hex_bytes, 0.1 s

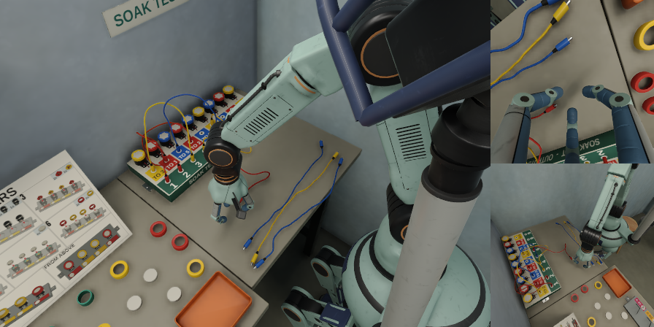R -58 724 456, -1 100 0, -99 -1 15, 36, tips 0 -25 147, 23 13 147, -23 13 147. Base. Camera 781, -2 76 65, 100 3 0

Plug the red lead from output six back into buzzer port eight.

7D97F17FF7FD7FF8E7BEE800800800800800800800800800800800800
